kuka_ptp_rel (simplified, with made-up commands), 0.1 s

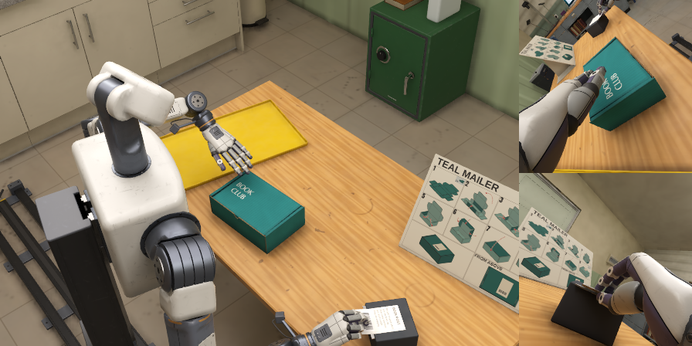R joints -14 25 -30 88 -116 -50 143, 479 -234 80, 89 -3 -45, 44 -15 88, 0, tips 15 43 124, 24 54 125, 5 56 124, -10 40 61, -21 40 55. L joints -11 56 6 82 104 -76 -93, 393 455 107, 8 -12 -99, -31 94 -14, 30, tips 55 -104 74, 27 -144 97, 4 -154 102, -18 -145 98, -40 -123 85. Torso joints 839. Base. Camera -82 -1027 1500, 27 68 -68, 90 -42 -6

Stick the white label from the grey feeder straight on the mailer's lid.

R: PTP_REL {A1 -0.84, A2 0.04, A3 0.66, A4 1.46, A5 0.14, A6 0.59, A7 -0.73}
L: PTP_REL {A1 -0.16, A2 0.01, A3 0.12, A4 0.08, A5 0.04, A6 0.02, A7 -0.03}
